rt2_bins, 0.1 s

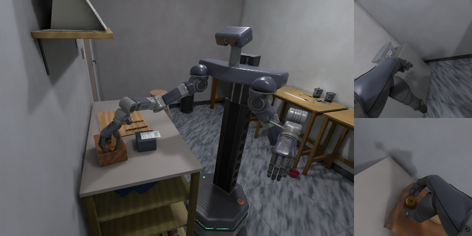R 703 -244 102, -3 1 -100, 96 -27 -3, 40, tips 15 19 124, 23 74 126, 7 75 125, -10 41 63, -21 39 58. L 341 420 172, 20 4 -98, -96 -17 -20, 96, tips 15 12 123, 21 -106 124, 4 -106 125, -13 -107 122, -28 -104 102. Base. Camera 1046 569 680, -64 -64 -44, -72 70 3

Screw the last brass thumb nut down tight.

0 129 127 128 128 126 128 147 128 128 128 128 128 128 128 128 128 128 128 129 128 128 128 128 128 128 128 128 128 0 128 128 128 128 128 128 128 128 128 128 128 128 128 128 128 128 128 128
